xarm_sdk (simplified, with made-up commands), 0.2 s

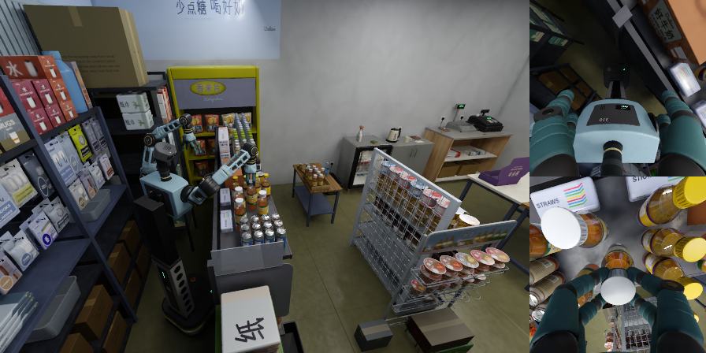R 260 -536 211, -1 0 -100, 88 48 -1, 20, tips 19 -17 130, 19 18 130, -19 19 130, -19 -19 130. L 285 -18 300, 0 0 -100, 0 -100 0, 112, tips 19 66 131, 19 -66 131, -19 -66 131, -19 66 131. Base. Camera -700 -1185 926, 75 43 -50, 50 -87 0
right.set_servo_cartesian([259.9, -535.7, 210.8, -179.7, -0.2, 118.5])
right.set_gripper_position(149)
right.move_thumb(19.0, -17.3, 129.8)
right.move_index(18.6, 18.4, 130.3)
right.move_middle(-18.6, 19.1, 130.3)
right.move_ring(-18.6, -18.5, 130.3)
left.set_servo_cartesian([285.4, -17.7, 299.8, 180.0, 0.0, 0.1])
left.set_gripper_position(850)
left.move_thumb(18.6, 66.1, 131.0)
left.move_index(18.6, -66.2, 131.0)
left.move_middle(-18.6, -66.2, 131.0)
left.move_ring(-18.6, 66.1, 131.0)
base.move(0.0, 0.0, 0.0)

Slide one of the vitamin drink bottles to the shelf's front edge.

right.set_servo_cartesian([280.6, -549.7, 211.4, -179.7, -0.2, 137.7])
right.set_gripper_position(36)
right.move_thumb(18.0, 5.3, 119.1)
right.move_index(18.6, -16.4, 110.3)
right.move_middle(-18.6, -16.3, 110.3)
right.move_ring(-18.6, 16.6, 110.3)
left.set_servo_cartesian([285.4, -17.3, 299.7, 180.0, 0.0, 0.1])
